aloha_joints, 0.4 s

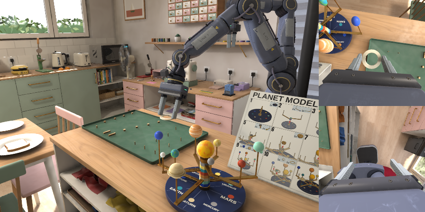R joints -19 6 15 91 -18 94 34, 353 -131 1247, 0 0 -100, 0 -100 0, 110. L joints 2 27 -40 93 -24 37 58, 437 548 1017, 9 39 -92, 97 -23 0, 59. Torso joints 577. Base. Camera 37 1325 1317, 47 -84 -29, -88 -48 -3
[0.032, 0.475, -0.691, 1.620, -0.417, 0.651, 1.009, 0.54, -0.328, 0.105, 0.255, 1.591, -0.316, 1.645, 0.592, 1.00, 0.577, 0.000, 0.000, 0.000]

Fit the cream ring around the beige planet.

[0.368, 0.411, -0.594, 1.477, -0.273, 0.680, 0.636, 0.48, -0.328, 0.106, 0.255, 1.590, -0.317, 1.645, 0.592, 1.00, 0.577, 0.000, 0.000, 0.000]
